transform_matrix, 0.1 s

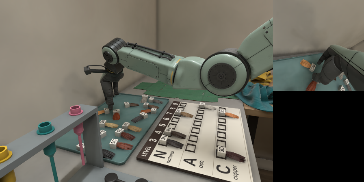R 733 372 848, 0 0 -100, 100 -6 0, 22, tips 19 27 148, 19 85 150, 8 53 90, -14 48 80. Base. Camera -6 514 1149, 89 -32 -32, -35 -94 -3
matrix: 0.057 0.998 0.004 0.733 0.998 -0.057 -0.001 0.372 -0.001 0.004 -1.000 0.848; gripper: 0.022; thumb: 0.019 0.027 0.148; index: 0.019 0.085 0.150; middle: 0.008 0.053 0.090; ring: -0.014 0.048 0.080
base: 0.000 0.000 0.000

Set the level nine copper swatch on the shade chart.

matrix: 0.058 0.998 0.004 0.736 0.998 -0.058 -0.001 0.377 -0.001 0.004 -1.000 0.845; gripper: 0.023; index: 0.019 0.086 0.150; middle: 0.008 0.052 0.090
